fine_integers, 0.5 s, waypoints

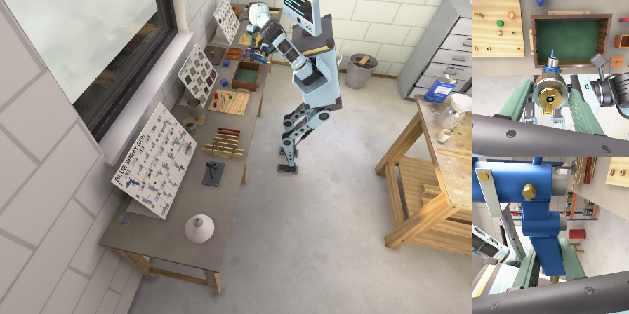R 360 -53 1046, -7 99 -8, 25 -5 -97, 28. L 439 -71 1171, 1 -1 -100, -28 -96 0, 54. Base. Camera 255 1608 2079, 10 -60 -79, -98 -18 1
35951,-5278,104591,-16266,-2621,-1336,2841,43865,-7141,117133,31057,-4411,225,5395,0,0,0

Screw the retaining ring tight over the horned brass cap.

35937,-5272,104639,-16261,-2675,-1394,23,43866,-7121,117157,29281,10968,98,5395,1,10,1
